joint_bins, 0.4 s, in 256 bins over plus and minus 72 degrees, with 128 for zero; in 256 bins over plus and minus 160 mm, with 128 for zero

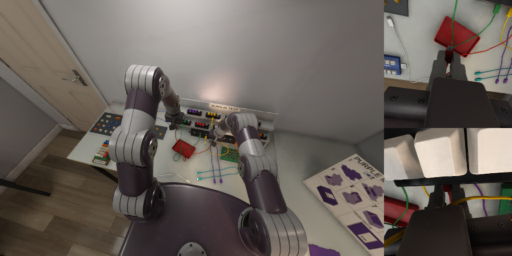R joints -16 87 -12 76 30 25 -11, 542 -5 40, 6 24 -97, 0 -97 -24, 15. L joints 4 34 16 99 1 26 -5, 479 215 230, 8 0 -100, -1 -100 0, 11. Torso joints 838. Base. Camera 15 17 904, 57 13 -81, 22 -97 0

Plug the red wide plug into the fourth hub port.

128 131 127 123 124 131 132 0 128 128 128 128 128 128 128 0 128 128 128 128
